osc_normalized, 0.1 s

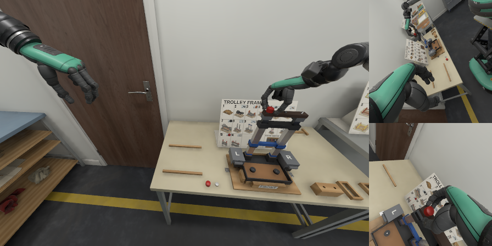R 547 -287 1122, -1 0 -100, 88 47 -1, 30, tips 15 24 124, 23 69 125, 6 70 125, -10 40 65, -21 39 58. L 407 334 1212, 0 0 -100, -17 99 0, 38, tips 15 -20 125, 24 -73 125, 7 -74 126, -10 -40 66, -21 -39 60. Base. Head 5 35. Camera 116 7 1373, 78 7 -62, 9 -100 -1

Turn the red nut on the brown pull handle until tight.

[0.000, -0.003, -0.003, -0.002, 0.003, 0.325, 0.38, -0.001, 0.007, 0.000, 0.000, 0.000, 0.000, 0.003, -0.006, 0.000, 0.000, 0.000, 0.000, 0.000, 0.000, 0.000, 0.000, 0.000, 0.000, 0.000, 0.000, 0.000, 0.20, 0.000, 0.000, 0.000, 0.000, 0.000, 0.000, 0.000, 0.000, 0.000, 0.000, 0.000, 0.000, 0.000, 0.000, 0.000, 0.000, 0.000, 0.000, 0.000, 0.000]
